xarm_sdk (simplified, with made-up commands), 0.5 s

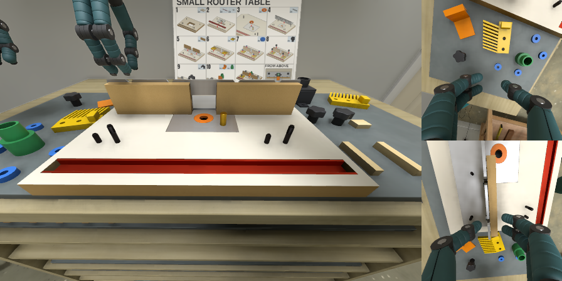R 475 154 132, -5 -2 -100, -100 0 5, 34, tips 0 -26 145, 12 25 147, -12 25 147. L 462 378 144, 0 0 -100, -96 -26 0, 31, tips 0 25 145, 12 -24 147, -12 -24 147. Base. Head 0 38. Camera 189 0 178, 79 0 -62, 0 -100 0
right.set_servo_cartesian([474.8, 154.0, 132.2, 177.1, -1.0, -90.1])
right.set_gripper_position(228)
right.move_thumb(0.0, -26.1, 145.2)
right.move_index(11.5, 24.9, 146.7)
right.move_middle(-11.5, 24.9, 146.9)
left.set_servo_cartesian([462.2, 378.0, 144.0, 179.9, 0.0, -74.7])
left.set_gripper_position(212)
left.move_thumb(0.0, 24.9, 145.2)
left.move_index(11.5, -23.6, 146.7)
left.move_middle(-11.5, -23.7, 146.7)
base.move(0.0, 0.0, 0.0)
head.move(-0.1, 38.1)

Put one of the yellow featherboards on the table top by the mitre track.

right.set_servo_cartesian([492.4, 29.8, 166.8, 177.6, -0.8, -94.7])
right.set_gripper_position(232)
right.move_thumb(0.0, -26.2, 145.1)
right.move_index(11.5, 25.5, 146.6)
right.move_middle(-11.5, 25.0, 146.8)
left.set_servo_cartesian([462.0, 272.4, 86.6, 179.8, 0.0, -74.8])
left.set_gripper_position(228)
left.move_thumb(0.0, 25.9, 145.2)
left.move_index(11.5, -25.0, 146.6)
left.move_middle(-11.5, -25.1, 146.7)
base.move(-0.1, 0.0, 0.0)
